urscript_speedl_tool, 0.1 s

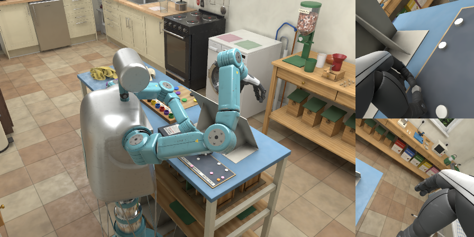R 271 603 1053, 0 100 0, 94 0 35, 96, tips 15 -12 123, 21 106 124, 4 106 125. L 149 1081 1293, 0 100 0, -96 0 -27, 3, tips 18 -33 106, 19 -59 108, 6 -44 66. Base. Camera 1090, 0 55 84, 100 0 0

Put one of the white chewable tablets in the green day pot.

speedl(in_tool([0.000, 0.000, 0.000, 0.00, 0.00, 0.00]), a=5) # right
rq_move(0) # right
set_thumb([0.000, 0.000, 0.000]) # right
set_index([0.000, 0.000, 0.000]) # right
set_middle([0.000, 0.000, 0.000]) # right
speedl(in_tool([-0.050, 0.022, -0.158, 0.01, -0.04, 0.18]), a=5) # left
rq_move(255) # left
set_thumb([0.000, 0.000, 0.000]) # left
set_index([0.000, 0.000, 0.000]) # left
set_middle([0.000, -0.010, -0.004]) # left
set_base([0.000, 0.000, 0.00])
